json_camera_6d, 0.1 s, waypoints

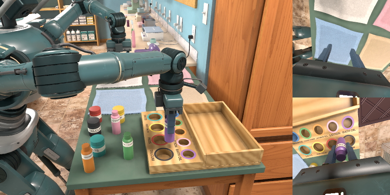R 71 87 722, 1 89 46, 10 45 -89, 30. L -123 -153 1126, 2 89 45, 99 -7 8, 58. Base. Camera 522, -2 -89 -45
{"right": {"position": [0.071, 0.087, 0.722], "rotation": [0.995, -0.056, 0.084, 0.100, 0.453, -0.886], "gripper": 0.030}, "left": {"position": [-0.123, -0.153, 1.126], "rotation": [-0.098, -0.444, 0.891, 0.995, -0.065, 0.076], "gripper": 0.058}, "base": [0.000, 0.000, 0.000]}

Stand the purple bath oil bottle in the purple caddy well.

{"right": {"position": [0.110, 0.099, 0.702], "rotation": [0.994, -0.061, 0.090, 0.108, 0.454, -0.884], "gripper": 0.026}, "left": {"position": [-0.123, -0.153, 1.125], "rotation": [-0.082, -0.445, 0.892, 0.996, -0.056, 0.064], "gripper": 0.058}, "base": [0.000, 0.000, 0.000]}
